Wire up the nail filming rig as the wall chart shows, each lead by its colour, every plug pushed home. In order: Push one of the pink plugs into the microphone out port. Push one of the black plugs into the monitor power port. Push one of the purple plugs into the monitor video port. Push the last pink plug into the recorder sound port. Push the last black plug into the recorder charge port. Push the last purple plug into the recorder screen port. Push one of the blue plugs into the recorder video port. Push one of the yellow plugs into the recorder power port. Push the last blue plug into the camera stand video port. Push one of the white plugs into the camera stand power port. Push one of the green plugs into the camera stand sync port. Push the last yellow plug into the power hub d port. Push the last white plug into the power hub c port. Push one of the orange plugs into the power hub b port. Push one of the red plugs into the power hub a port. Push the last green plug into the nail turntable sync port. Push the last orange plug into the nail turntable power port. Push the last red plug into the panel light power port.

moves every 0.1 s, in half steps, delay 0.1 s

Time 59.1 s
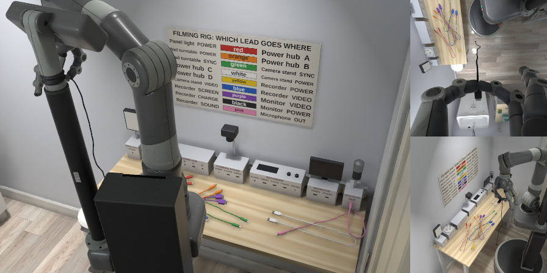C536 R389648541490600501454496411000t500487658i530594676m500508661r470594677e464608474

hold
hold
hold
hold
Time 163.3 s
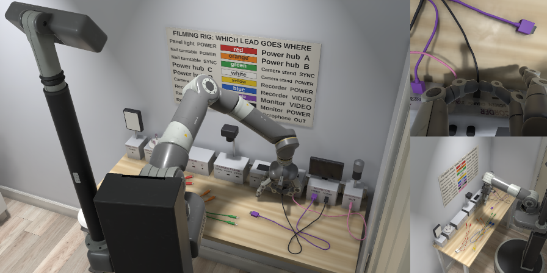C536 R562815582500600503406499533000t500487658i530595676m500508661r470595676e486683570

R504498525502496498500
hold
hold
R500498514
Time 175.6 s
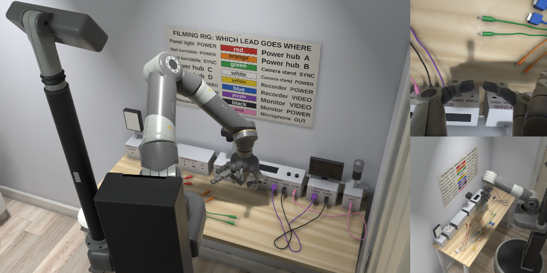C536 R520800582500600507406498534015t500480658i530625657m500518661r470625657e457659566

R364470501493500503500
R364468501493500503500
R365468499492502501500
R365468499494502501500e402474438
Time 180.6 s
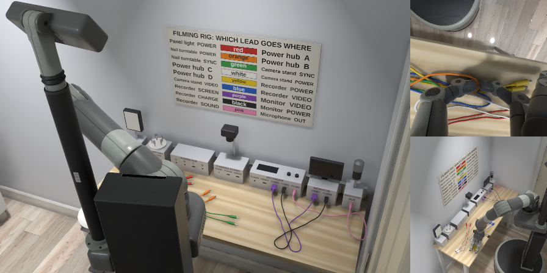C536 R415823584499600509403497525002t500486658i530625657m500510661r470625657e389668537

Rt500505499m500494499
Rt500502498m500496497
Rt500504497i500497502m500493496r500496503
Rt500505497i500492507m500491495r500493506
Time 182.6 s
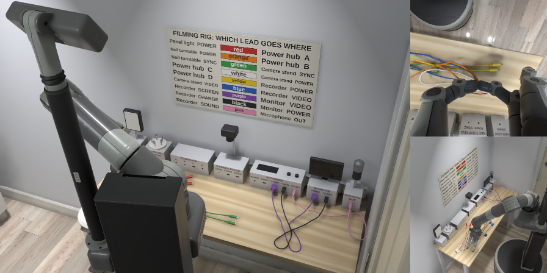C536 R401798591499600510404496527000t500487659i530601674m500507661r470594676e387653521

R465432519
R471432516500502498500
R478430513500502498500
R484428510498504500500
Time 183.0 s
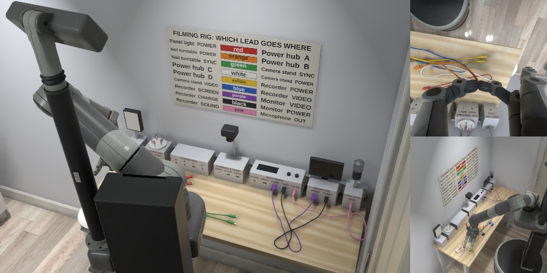C536 R394785595499600510404496529000t500487659i530601674m500507661r470594676e387649515

R491428507
R497426506500502500500
R502424502500504500500
R509424497
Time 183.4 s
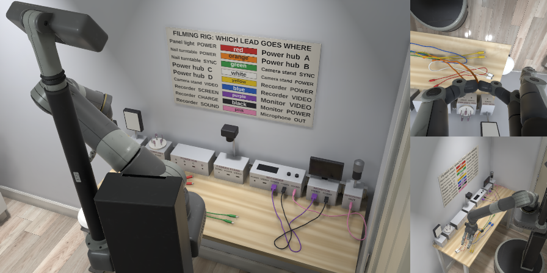C536 R392766596499600510405496531000t500487659i530601674m500507661r470594676e391640507

R517424497500504500500
R523426493
R526428492498504498500
R524432491498504498500
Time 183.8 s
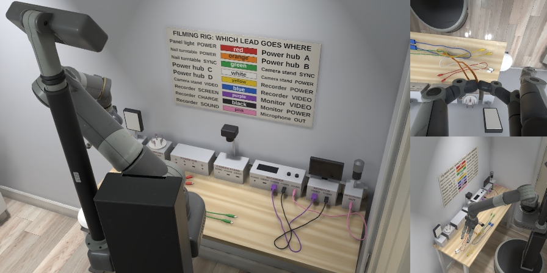C536 R396749595499599510406496534000t500487659i530601674m500507661r470594676e398632501

R521438493
R521444493500502500500
R519450495500504500500
R517458495
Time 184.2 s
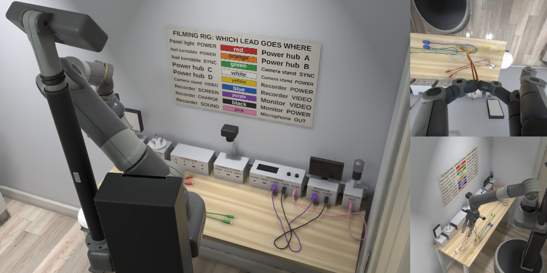C536 R400737594499599510407496536000t500487658i530601674m500507661r470594676e403627497

R513466496
R510472498498502500500
R509478497
R506484499
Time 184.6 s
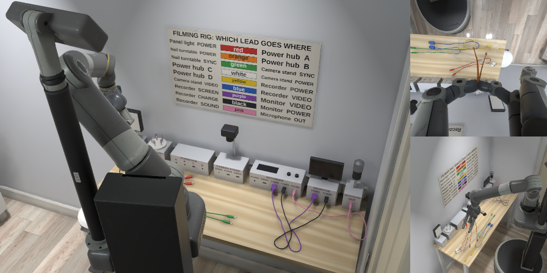C536 R404728592500600510408496538000t500487658i530601674m500507661r470594676e407623494

R504490499
hold
R502498500
hold
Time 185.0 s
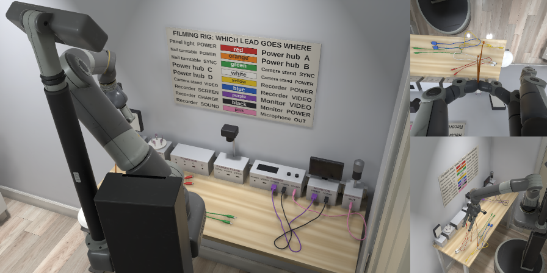C536 R404727592500600509408496538000t500487658i530601674m500507661r470594676e408623493

hold
hold
hold
hold
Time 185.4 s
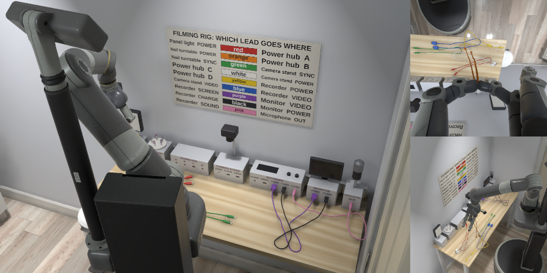C536 R404727592500600509408496538000t500487658i530601674m500507661r470594676e408623493

hold
hold
hold
hold
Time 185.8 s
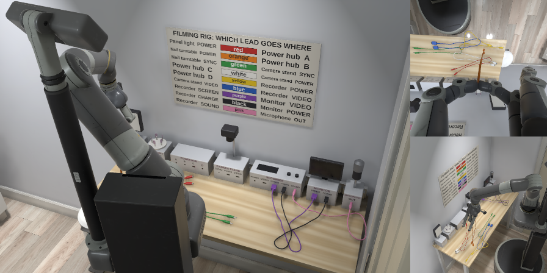C536 R404727592500600509408496538000t500487658i530601674m500507661r470594676e408623493

hold
hold
hold
hold
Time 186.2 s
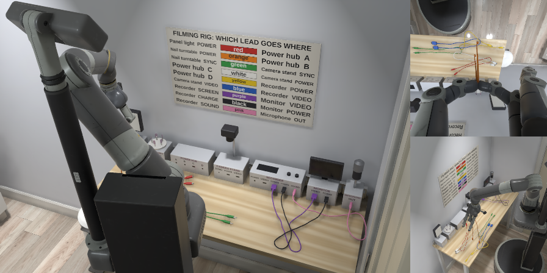C536 R404727592500600509408496538000t500487658i530601674m500507661r470594676e408623493

hold
hold
hold
hold
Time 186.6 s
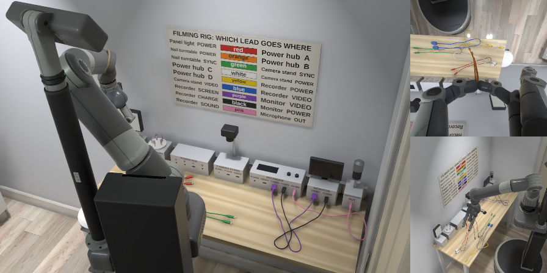C536 R404727592500600509408496538000t500487658i530601674m500507661r470594676e408623493

hold
hold
hold
hold
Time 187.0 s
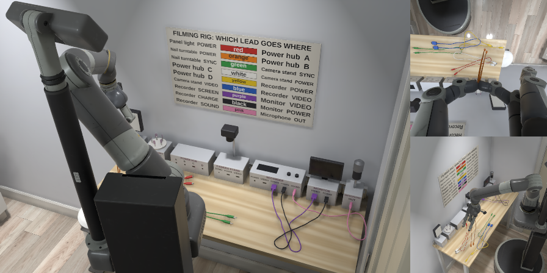C536 R404727592500600509408496538000t500487658i530601674m500507661r470594676e408623493

hold
hold
hold
hold
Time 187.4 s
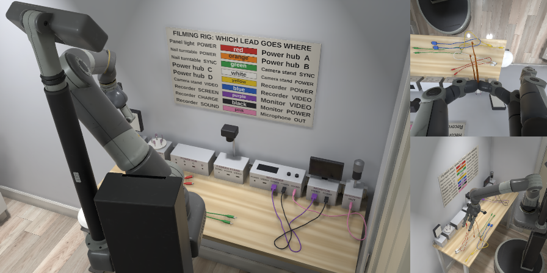C536 R404727592500600509408496538000t500487658i530601674m500507661r470594676e408623493

hold
hold
hold
hold
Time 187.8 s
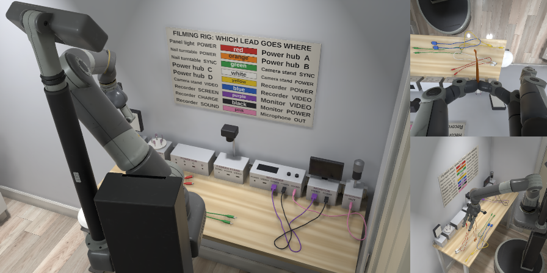C536 R404727592500600509408496538000t500487658i530601674m500507661r470594676e408623493

hold
hold
hold
hold
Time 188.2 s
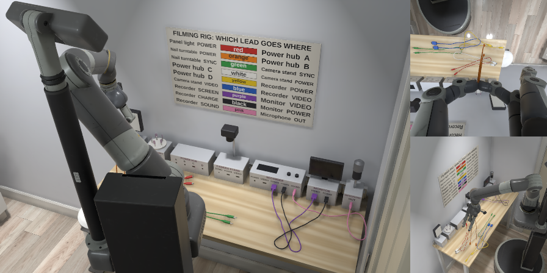C536 R404727592500600509408496538000t500487658i530601674m500507661r470594676e408623493

hold
hold
hold
hold
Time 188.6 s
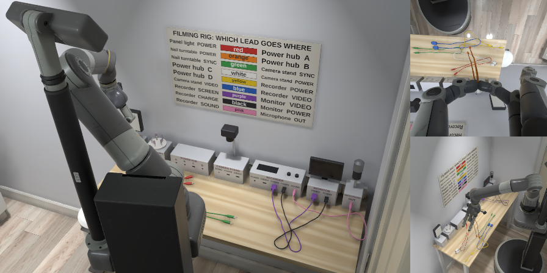C536 R404727592500600509408496538000t500487658i530601674m500507661r470594676e408623493

hold
hold
hold
hold
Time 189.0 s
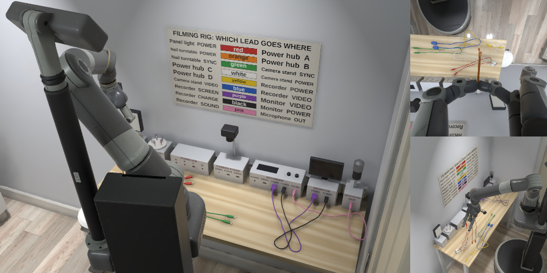C536 R404727592500600509408496538000t500487658i530601674m500507661r470594676e408623493

hold
hold
hold
hold
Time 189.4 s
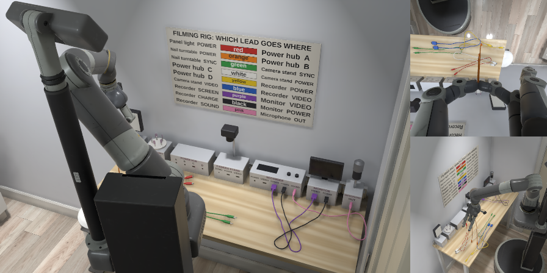C536 R404727592500600509408496538000t500487658i530601674m500507661r470594676e408623493

hold
hold
hold
hold
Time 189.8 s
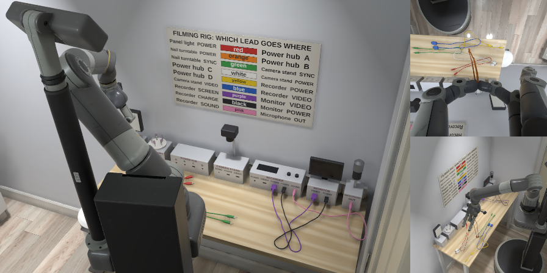C536 R404727592500600509408496538000t500487658i530601674m500507661r470594676e408623493

hold
hold
hold
hold
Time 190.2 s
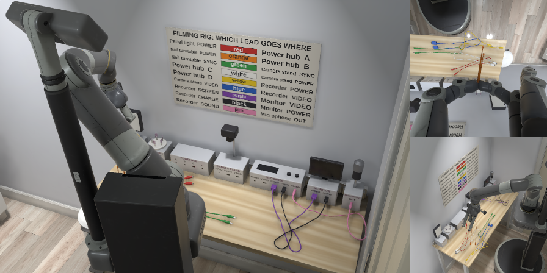C536 R404727592500600509408496538000t500487658i530601674m500507661r470594676e408623493

hold
hold
hold
hold
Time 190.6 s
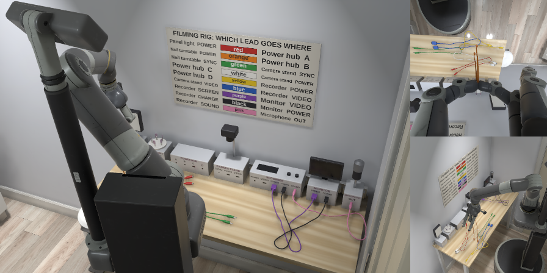C536 R404727592500600509408496538000t500487658i530601674m500507661r470594676e408623493

hold
hold
hold
hold
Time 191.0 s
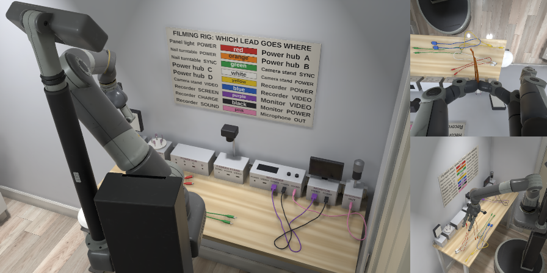C536 R404727592500600509408496538000t500487658i530601674m500507661r470594676e408623493

hold
hold
hold
hold
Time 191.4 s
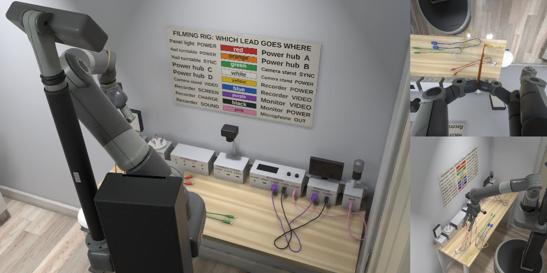C536 R404727592500600509408496538000t500487658i530601674m500507661r470594676e408623493

hold
hold
hold
hold
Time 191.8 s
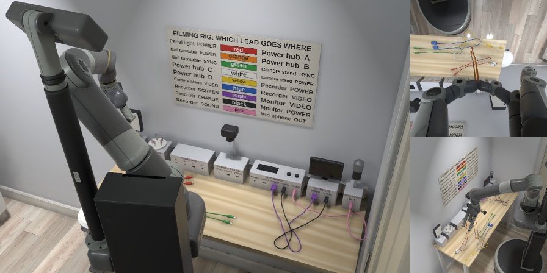C536 R404727592500600509408496538000t500487658i530601674m500507661r470594676e408623493

hold
hold
hold
Re475514494
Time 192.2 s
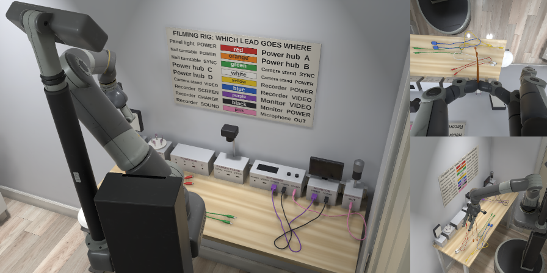C536 R404727592500600509408496538000t500487658i530601674m500507661r470594676e408623493

Re455526489
Re453532489
Re455534491
Re455536493
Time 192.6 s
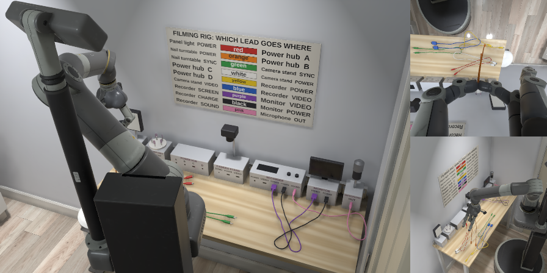C536 R404727592500600509408496538000t500487658i530601674m500507661r470594676e398630491

Re455538493
Re456540495
Re458542498
Re460542498
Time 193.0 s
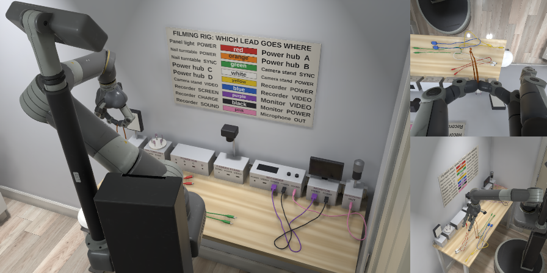C536 R404726592500600510408496538000t500487658i530601674m500507661r470594676e390636490

Re462544500
Re461546502
Re463548502
Re467548505
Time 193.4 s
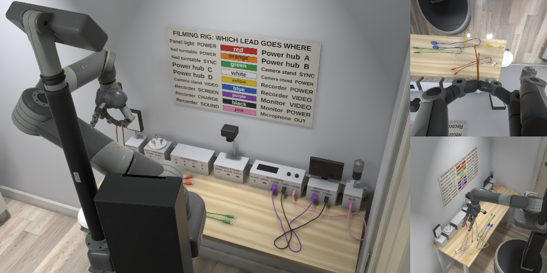C536 R404726592500600510407496538000t500487658i530601674m500507661r470594676e382646490

Re469550505
Re470550508
Re472550510
R504500499e481536507
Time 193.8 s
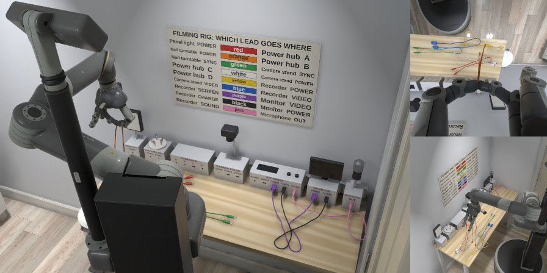C536 R404726592500600510407496538000t500487658i530601674m500507661r470594676e374657491

R511498496
R521496493
R532492491
R542490488
